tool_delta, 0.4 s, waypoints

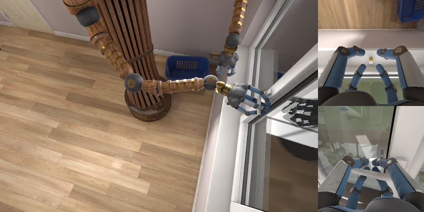R 459 809 332, 86 0 -52, 37 -70 62, 21, tips 0 -22 179, 18 0 179, 0 18 179, -18 0 179. L 404 1079 737, 11 99 -3, -48 8 88, 54, tips 0 37 179, 37 0 179, 0 -37 178, -37 0 179. Camera 1247, -6 91 40, 100 6 0

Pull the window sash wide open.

R501500500500500500482t500510496i488500493m500488494r512500493 L500499500500500500500i500500500m500500500r500500500
